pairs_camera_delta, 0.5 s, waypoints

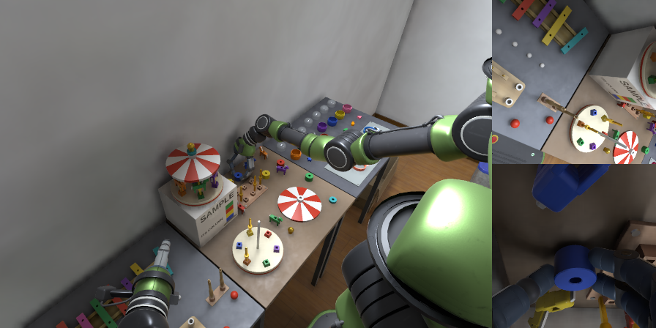R -30 43 1259, -22 93 30, 89 32 -33, 24, tips 0 -21 144, 12 19 146, -12 20 147. L -175 236 614, -20 20 96, 16 -96 24, 126, tips 0 75 145, 12 -74 147, -12 -74 147. Base. Camera 934, 0 -72 -70

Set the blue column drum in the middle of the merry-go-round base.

R: position x=+21 y=-27 z=-108 rotation rx=-8.5 ry=-15.0 rz=-7.3 grip=-15 thumb thumb_x=+0 thumb_y=+8 thumb_z=-2 index index_x=+0 index_y=-7 index_z=-2 middle middle_x=+0 middle_y=-8 middle_z=-2 | L: position x=+0 y=+0 z=+0 | base forward=+0 left=+0 turn_left=+0.0
